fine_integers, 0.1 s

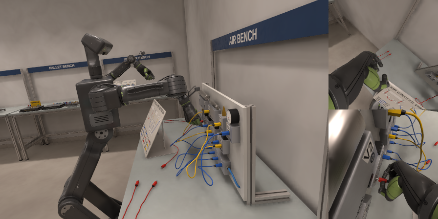R 561 -65 161, 59 22 -78, -27 -85 -45, 2, tips 17 34 106, 19 58 108, 6 45 64, -10 42 57, -22 41 52. L 403 441 410, 25 -65 -72, -68 -64 35, 14, tips 17 -27 106, 17 -67 108, 7 -44 74, -10 -41 65, -21 -39 60. Base. Camera 90 -1081 554, 24 94 -25, 96 -27 -11
56142,-6483,16116,-25960,5748,-7867,242,1738,3399,10590,1916,5796,10832,616,4485,6392,-1028,4250,5699,-2157,4142,5191,40323,44062,41004,23316,-8235,6477,1381,1724,-2660,10613,1725,-6731,10750,657,-4353,7397,-972,-4069,6539,-2140,-3908,5968,0,0,0

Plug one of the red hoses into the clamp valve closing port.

56980,-6578,16235,-25942,5745,-7895,0,2039,4799,9890,2116,4296,10032,617,4535,6264,-1036,4336,5630,-2184,4141,5099,40343,44057,41003,23315,-8230,6467,1389,1717,-2656,10605,1767,-6755,10750,657,-4356,7411,-977,-4080,6479,-2084,-3867,5943,5,-6,3
